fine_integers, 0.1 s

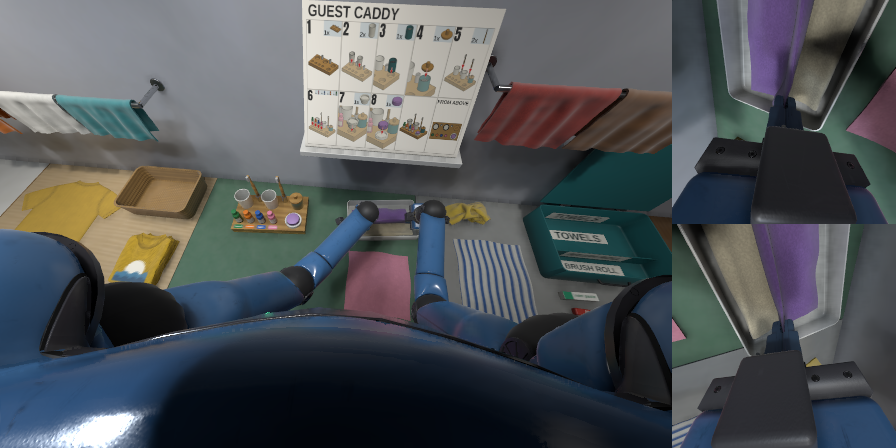R 572 -271 79, 37 3 -93, 93 7 37, 4. L 554 -61 79, 38 3 -93, -92 -7 -38, 4. Base. Camera 95 4 901, 47 3 -88, 7 -100 0
57240,-27078,7883,19393,20990,4109,440,55405,-6110,7873,-20762,19231,-3703,414,0,0,0

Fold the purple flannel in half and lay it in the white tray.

56101,-27158,6863,19537,21179,3676,393,54260,-6100,6854,-20977,19433,-3385,141,-4,-11,-1
